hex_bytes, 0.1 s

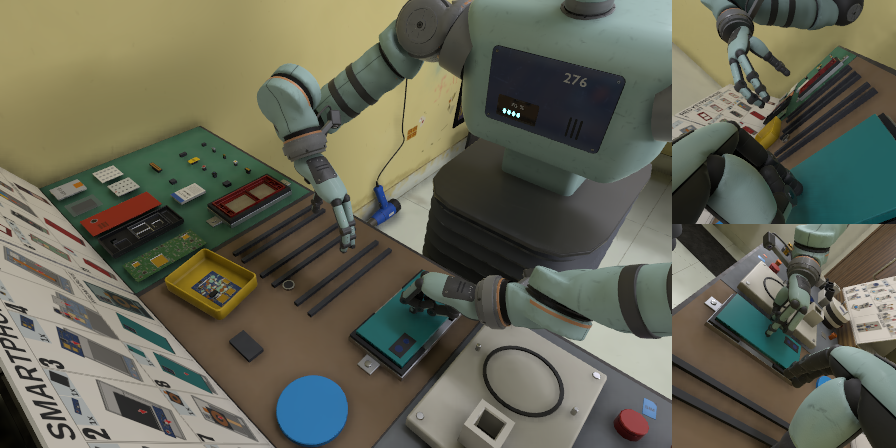R -4 440 520, 0 100 0, 52 0 -85, 81, tips 13 -11 103, 18 89 104, 3 90 105. L 120 506 407, -35 91 21, 84 41 -37, 0, tips 18 -37 67, 15 -40 105, 5 -37 62. Base. Camera 537, 0 64 77, 100 -1 0

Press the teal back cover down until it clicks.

80080080080080080000080080080080080080080080080080581481B800800800FFF800800800800800800800800800800800800
